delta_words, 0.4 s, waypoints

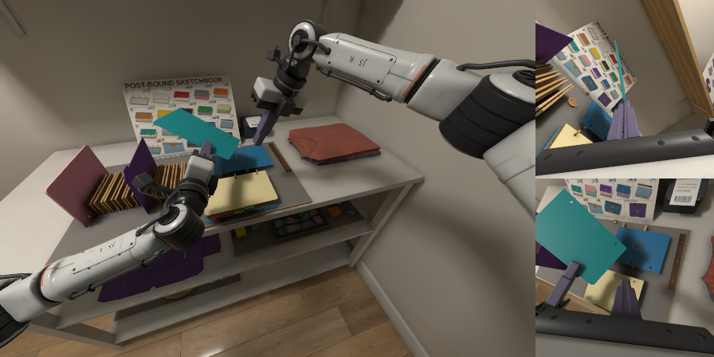R -29 261 471, -41 89 17, 85 31 44, 0. L -170 262 433, -8 0 100, 46 -88 4, 1. Base. Camera 438, 0 66 75, 100 0 0

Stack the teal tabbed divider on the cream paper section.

R right 0 open 1 L right 102 down 60 near 55 tipaway 2 ccw 17 tipright 19 close 1 B500500500
